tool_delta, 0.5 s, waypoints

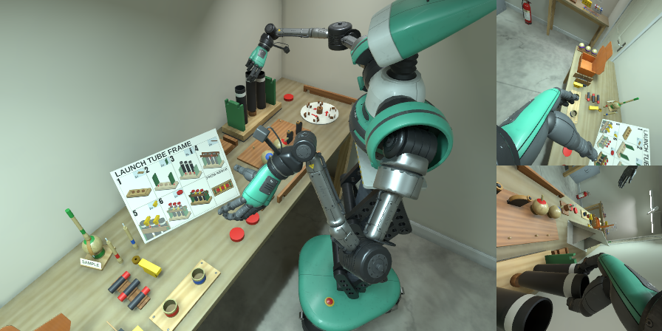R -39 795 1423, -56 83 6, -13 -2 -99, 44, tips 16 15 124, 24 75 125, 7 74 125, -10 43 56, -22 42 51. L -82 605 536, -67 54 50, 30 -42 86, 96, tips 15 12 123, 21 -106 124, 4 -106 125, -13 -107 122, -28 -104 102. Base. Camera 1057, -5 70 71, 100 6 0

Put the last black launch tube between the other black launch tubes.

R498497503501500500485t501512498i499493499m500495499r500499500l501500500 L500500499 B500500500
